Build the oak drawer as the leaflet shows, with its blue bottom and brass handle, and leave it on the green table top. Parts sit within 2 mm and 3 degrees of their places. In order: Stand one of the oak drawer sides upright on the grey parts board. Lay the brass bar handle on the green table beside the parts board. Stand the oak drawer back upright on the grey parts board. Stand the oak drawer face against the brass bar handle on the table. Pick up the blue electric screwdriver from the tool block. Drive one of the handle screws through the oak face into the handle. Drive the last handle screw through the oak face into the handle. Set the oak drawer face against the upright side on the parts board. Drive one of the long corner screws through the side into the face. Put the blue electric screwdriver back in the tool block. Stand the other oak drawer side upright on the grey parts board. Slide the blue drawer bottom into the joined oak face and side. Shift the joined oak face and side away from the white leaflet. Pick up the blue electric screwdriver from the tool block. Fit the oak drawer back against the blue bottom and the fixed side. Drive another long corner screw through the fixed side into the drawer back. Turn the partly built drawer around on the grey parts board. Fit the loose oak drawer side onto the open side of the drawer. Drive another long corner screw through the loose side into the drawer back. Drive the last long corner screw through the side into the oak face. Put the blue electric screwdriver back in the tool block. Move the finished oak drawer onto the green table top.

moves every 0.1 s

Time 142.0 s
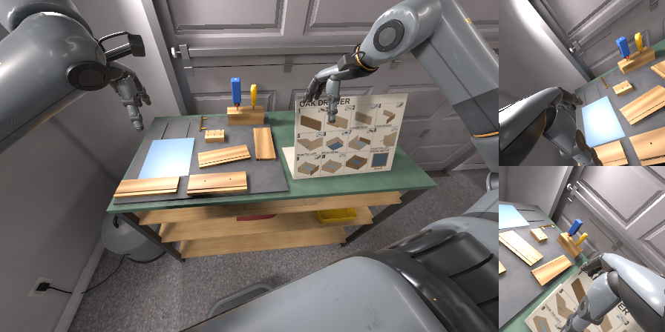C549 R547563365499600500467500594096t517487622i529606624m506607625r482607621e613557290 L429557346500600500534500406096t517513622i529394623m506393625r482393621e381550264

hold
R500497500 L500497500
R500491500e500491500 L500491500e500491500
R500483500e500484500 L500483500e500483500
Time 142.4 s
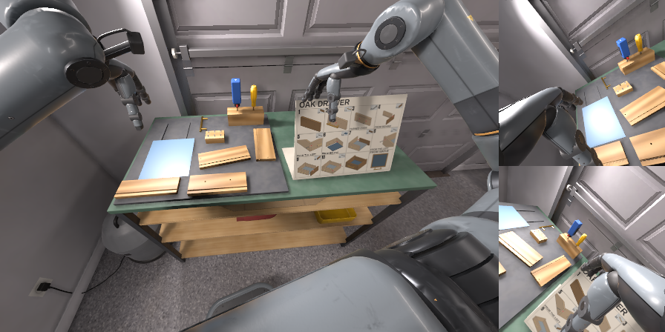C549 R547563365499600500467500594096t517487622i529606624m506607625r482607621e613556290 L429556346500600499534499406096t517513622i529394623m506393625r482393621e381550265

R500477499e500477500 L500476499e500477500
R500476499e500477501 L500475499e500478502
R500478500e499479500 L500478500e500480501
R500478500e500478500 L500479500e500479500
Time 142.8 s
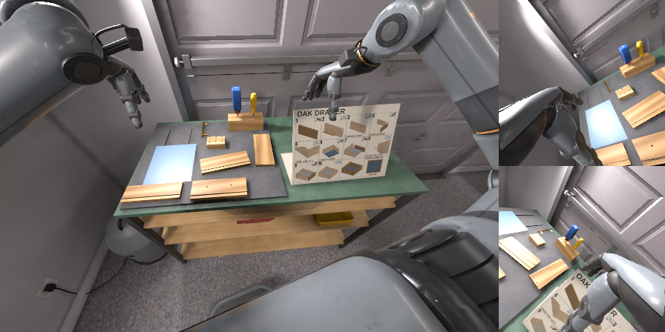C549 R547562366499600500467500594096t517487622i529606624m506607625r482607621e613556290 L429555346500600500534500406096t517513622i529394623m506393625r482393621e381549265

R500480500e500480500 L500481500e499481500
R500481500e500481500 L500481500e500481500
R500482500e500482500 L500481499e500481500
R500485500e500483499 L499484499e499482498
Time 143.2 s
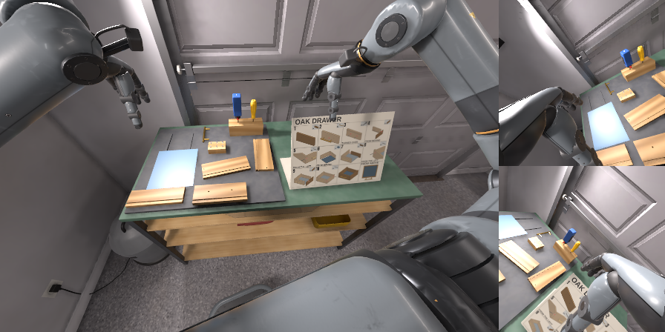C549 R547562366499600500467500594096t517487622i529606624m506607625r482607621e613557290 L429555346500600500534500406096t517513622i529394623m506393625r482393621e381550265

R500491500e500489499 L500491500e498488498
hold
hold
hold
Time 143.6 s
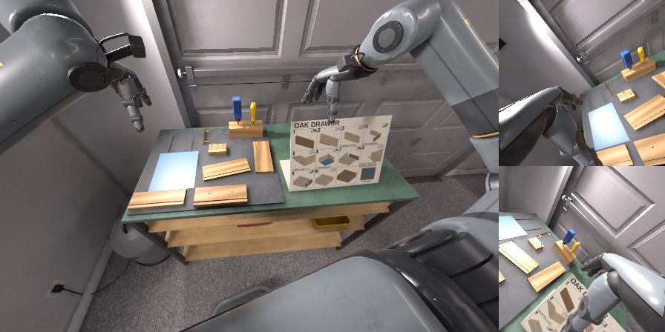C549 R547564366500600500467500594096t517487622i529606623m506607625r482607621e613557290 L429557346500600500534500406096t517513622i529394623m506393625r482393621e381550264

L500499500
hold
R499499499
R495500499500500502500
R489501499499499505500
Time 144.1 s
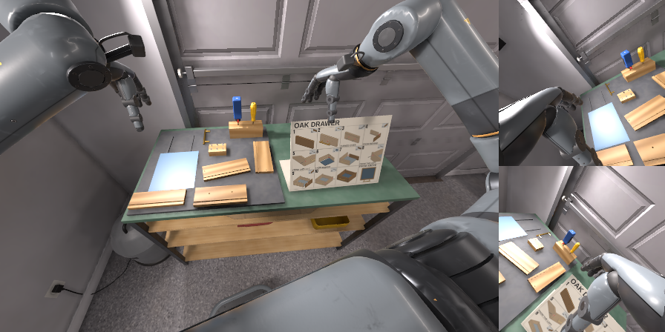C549 R546564365498600500467499594096t517487622i529606623m506607625r482607621e613557290 L429557346500600500534500406096t517513622i529394623m506393625r482393621e381550265

R483502498499499508500e499499501
R477503497498499510500e501499499
R471503495497499513500e499500502
R466501494496499517500e499501502
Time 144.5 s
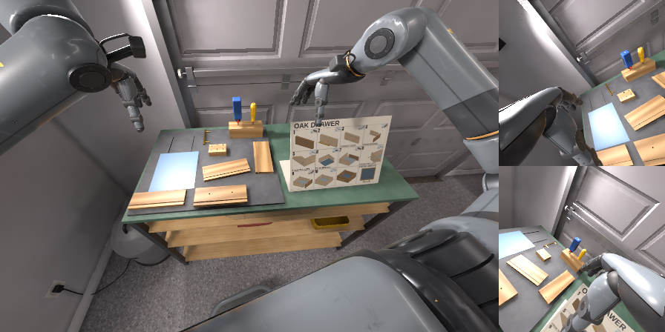C549 R536565364484599497465498594096t517487622i529606623m506607625r482607621e613557290 L429557346500600500534500406096t517513622i529394623m506393625r482393621e381550264

R461500492494500520500e499502502
R456498490491501524500e497503505
R454496488489501527500e498506504
R453493487486503530500e498505503
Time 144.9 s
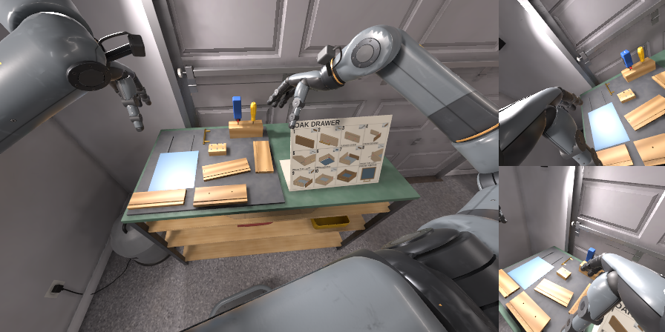C549 R517563359453587485467498594096t517487622i529606623m506607625r482607621e612557292 L429556346500600500534500406096t517513622i529394623m506393625r482393621e381550265

R454488487482505532500e498502503
R456484488478507534500e498502503
R459481492474509536500e496505506
R464479498469511537500e498505504
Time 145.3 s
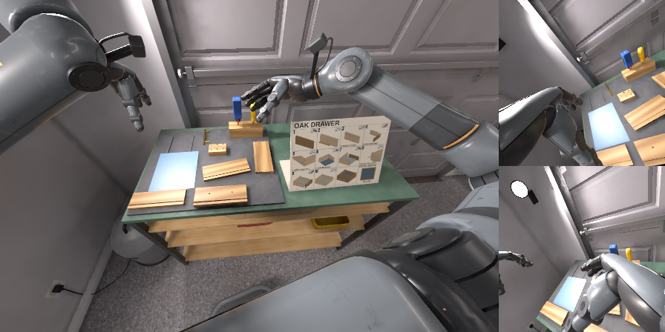C549 R497556354417547470473514595096t517487622i529606623m506607625r482607621e611558294 L429557346500600500534500406096t517513622i529394623m506393625r482393621e381550265

R472480506465514537500e497506505
R480482514461516537500e497505504
R488486522459518537500e496505505
R495488530458521537500e496504506
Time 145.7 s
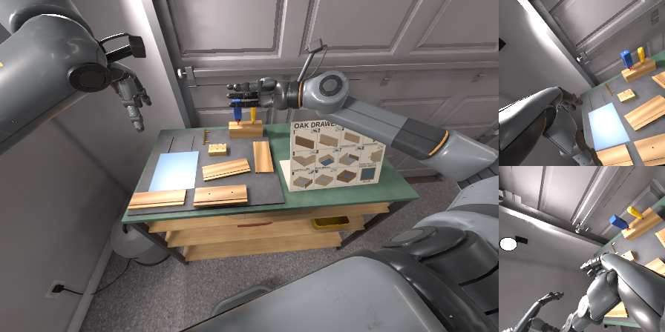C549 R487546360403482482475552582096t517487622i529606623m506607625r482607621e609561296 L429557346500600500534500406096t517513622i529394623m506393625r482393621e381550264

R500492533458522537500
R504494534459522537500
R507499533459522537500
R509508530459522535500
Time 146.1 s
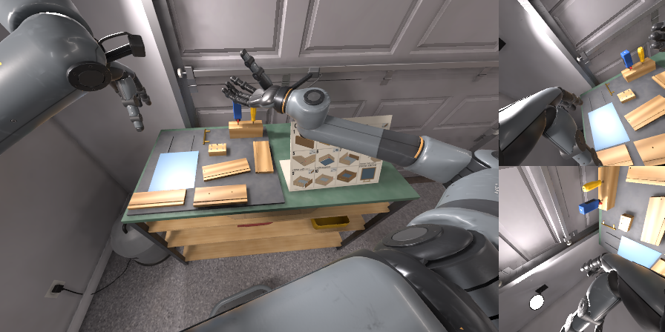C549 R489542376428440535460577550096t517487622i529606623m506607625r482607621e606563300 L429557346500600500534500406096t517513622i529394623m506393625r482393621e381550264

R510519525460522534500e488507515
R511529519460523532500e487508515
R512538512460524531500e487505515
R514545506459526531500e485503516
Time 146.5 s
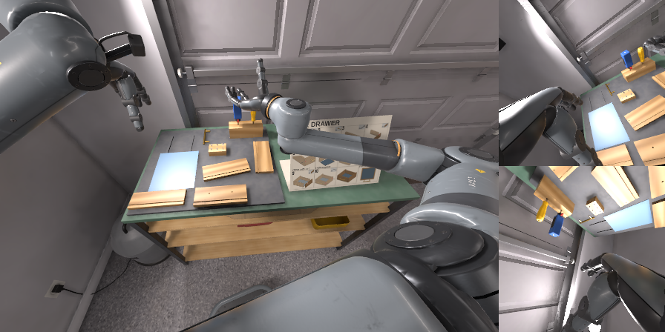C549 R496554387477454585435573522096t517487622i529606623m506607625r482607621e601566306 L429557346500600500534500406096t517513622i529394623m506393625r482393621e381550265

R516546501460528532500e486503515
R518539499463528535500e488502512
R518529499467527536500e492502508
R517522499471526537500e494503505
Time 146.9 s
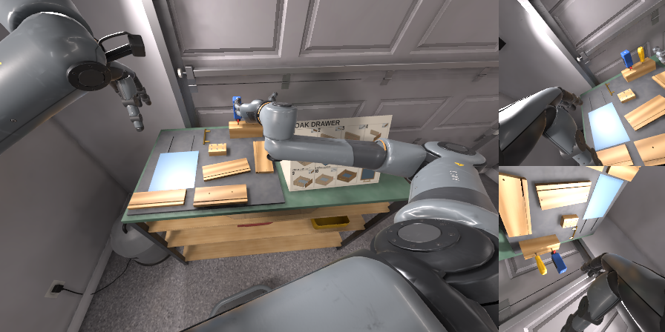C549 R505573388525508597412544519096t517487622i529606623m506607625r482607621e596567311 L429557346500600500534500406096t517513622i529394623m506393625r482393621e381550265

R514516499474526536500e495503504
R511512498477526535500e496503503
R508510496479526533500e496502503
R506509494480525531500e496505502
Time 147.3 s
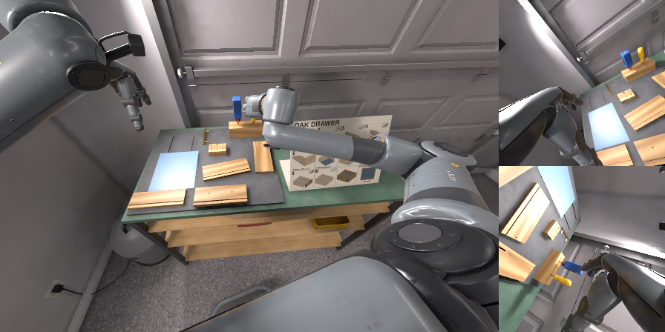C549 R510581386541557571411507545096t517487622i529606623m506607625r482607621e595568313 L429557346500600500534500406096t517513622i529394623m506393625r482393621e381550265

R504507493481524529500e498504501
R503506492482524527500e498503501
R502504492484523524500e498503501
R501503492485522521500e497502502
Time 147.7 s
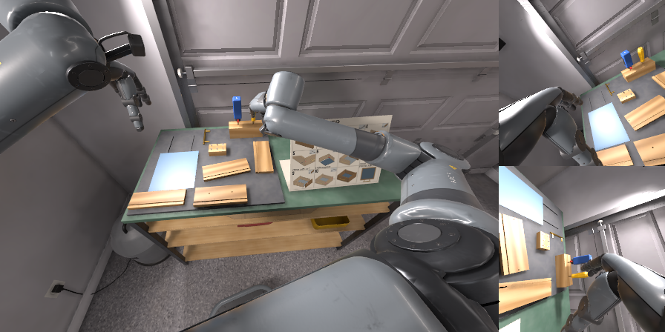C549 R511585382531587538433491573096t517487622i529606623m506607625r482607621e593570313 L429557346500600500534500406096t517513622i529394623m506393625r482393621e381550265

R500502493487520519500e498502501
R499500493488518517500e498502501
R499501493489516514500e498502501
R499500494490515512500e499501501
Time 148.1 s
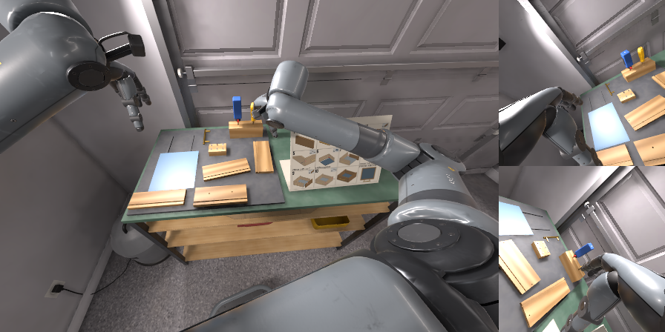C549 R511585378516597517455492589096t517487622i529606623m506607625r482607621e593571313 L429557346500600500534500406096t517513622i529394623m506393625r482393621e381550265

R499499495492513510500e499501501 L500500500
R499499496493510508500e499501501
R499499497495508506500e500501500
R500499498496506505500
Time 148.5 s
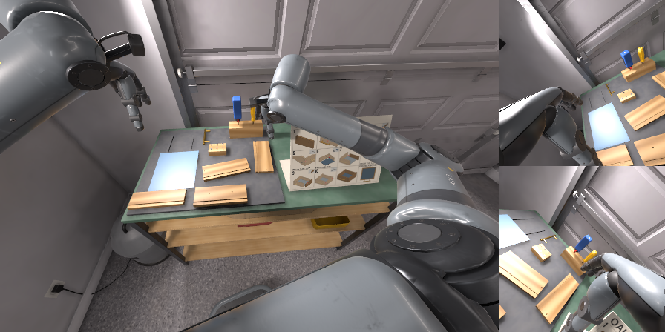C549 R510585375503600502473498596096t517487622i529606623m506607625r482607621e592571314 L429557346500600500534500406096t517513622i529394623m506393625r482393621e381550265

R500500498497504503500
hold
hold
R500501499 L500501499
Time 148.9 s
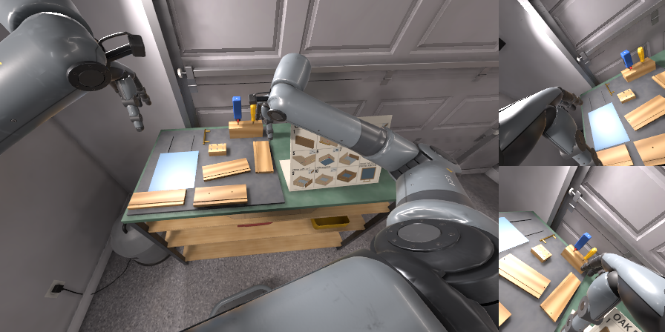C549 R510586375500600500477500597096t517487622i529606623m506607625r482607621e592572314 L429557346500600500534500406096t517513622i529394623m506393625r482393621e381550265

R502507496 L503507497
R505516493500501500500 L507516494500501500500
R509529487500502500500 L512529489501503499500
R513540482501503500500 L516541485501504499500
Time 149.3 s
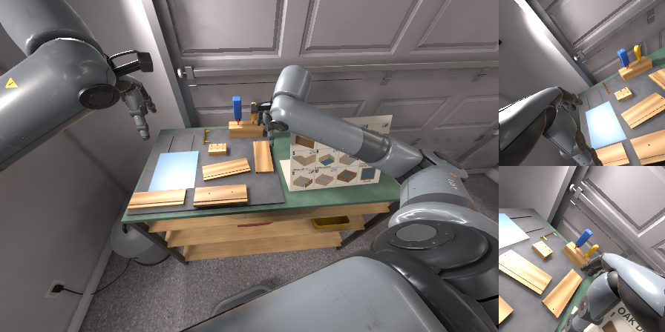C549 R512593372500600500478500598096t517487622i529606623m506607625r482607621e595574310 L432564343500600500532500405096t517513622i529394623m506393625r482393621e380554262

R515549477501504500500 L520550482501504499500
R517554475500505500500 L522555480501504499500
R517557474500505500500 L523558479500504499500
R517556475500504500500e517508469 L523558480500505499500e498525485
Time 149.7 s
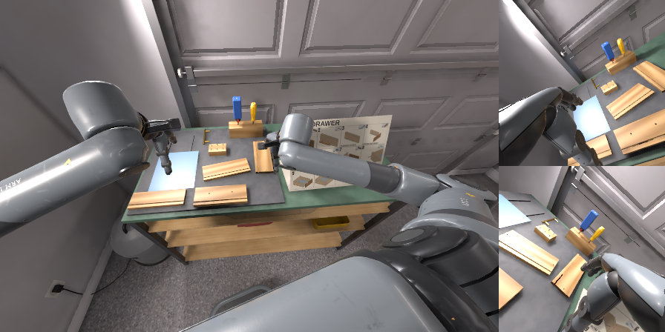C549 R518612363500600500484500599096t517487622i529606623m506607625r482607621e604580297 L440584336501600501527501404096t517513622i529394623m506393625r482393621e378565257

R515550477500503500500 L522557480501505499500e500524486
R513541481500503500500 L522556480501505499500
R508530486 L522557480501505498500
R505518492500502500500 L522556480501504498500
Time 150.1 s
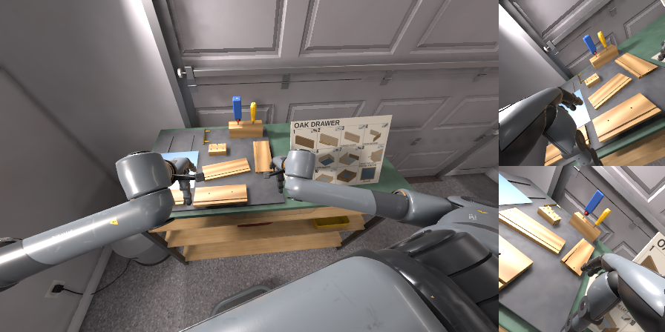C549 R524633354500600501489499599096t517487622i529606623m506607625r482607621e608582287 L451611327503600502519502402096t517513622i529394623m506393625r482393621e379577251

R502509496 L522557480501504499500
L522555481501505499500e509526489
R500500500 L520551482500505499500e508522490
L518545484500504499500e509521490
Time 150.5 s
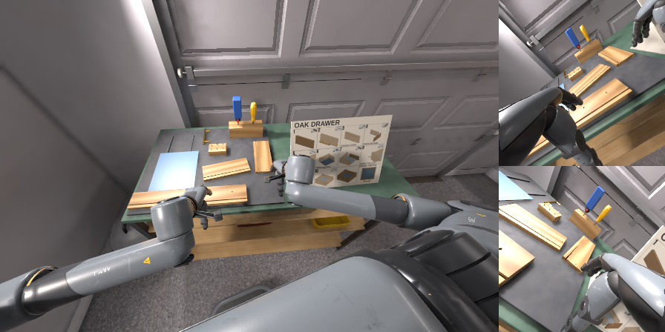C549 R525635353500600501490499600096t517487622i529606623m506607625r482607621e608583286 L459632319505600503513503401096t517513622i529394623m506393625r482393621e383588246

L514534487e508516492
L509522491501502499500
L504511496
hold
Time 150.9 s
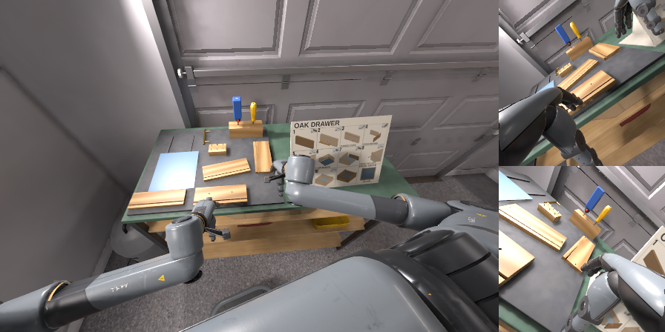C549 R525635353500600501490499600096t517487622i529606623m506607625r482607621e608583286 L464645314506600504509503400096t517513622i529394623m506393625r482393621e385594243

hold
hold
L500500500
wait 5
R502504500 L500504500
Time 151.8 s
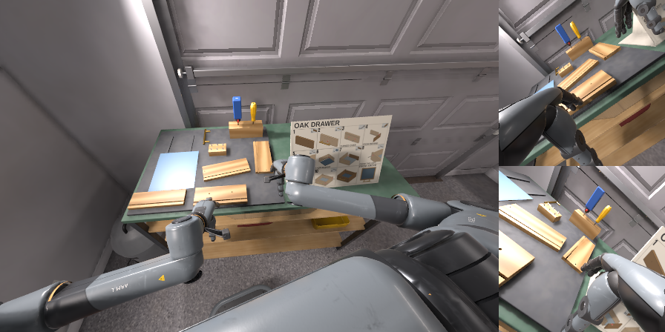C549 R525635353500600501490499600096t517487622i529606623m506607625r482607621e608583286 L464645314506600504509503400096t517513622i529394623m506393625r482393621e385594243

R504510500 L500508499
R507516500 L501513498
R508517501 L501516499
R509513501 L500516499
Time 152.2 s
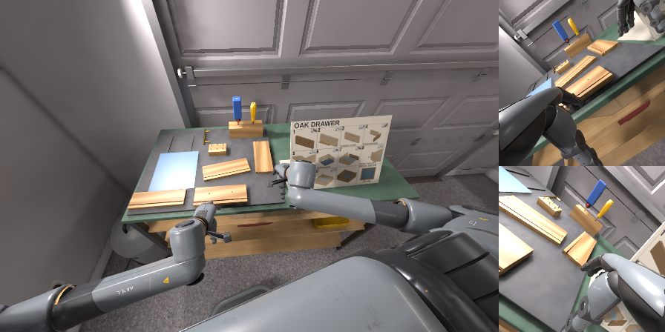C549 R528642353500600501490499600096t517487622i529606623m506607625r482607621e609584283 L465651314506600504509503400096t517513622i529394623m506393625r482393621e386595242

R510508501 L500513499
R510503501 L500510501
R510501501 L500506502
R510500501 L500503503
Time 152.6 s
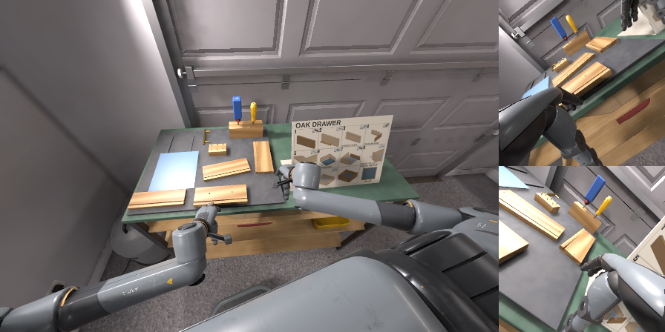C549 R532643354500600501490499600096t517487622i529606623m506607625r482607621e611582281 L465655314506600504509503400096t517513622i529394623m506393625r482393621e387597241

R511500501 L500501505
R511499501 L499500506
R510500501 L499500505
R510500501 L500499504e500498506
